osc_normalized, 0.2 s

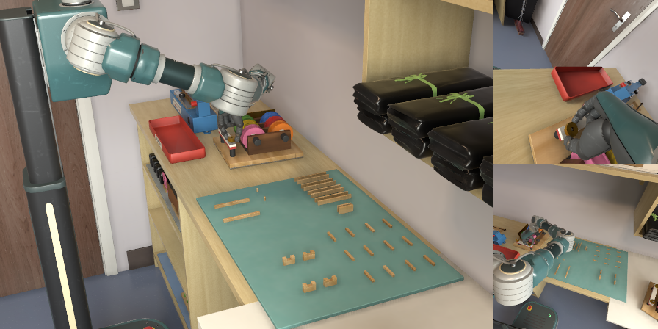R 465 149 87, 1 1 -100, -59 81 0, 14, tips 16 27 125, 16 65 126, 7 45 62, -10 43 56, -22 42 51. Base. Camera -57 -1569 833, 28 86 -43, 94 -33 -4

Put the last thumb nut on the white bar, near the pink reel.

[0.000, 0.000, 0.000, 0.000, 0.000, 0.000, 0.62, 0.000, -0.016, 0.000, 0.000, 0.017, 0.000, 0.000, 0.002, 0.007, 0.001, -0.002, 0.011, -0.001, -0.003, 0.009, 0.000, 0.000, 0.000]
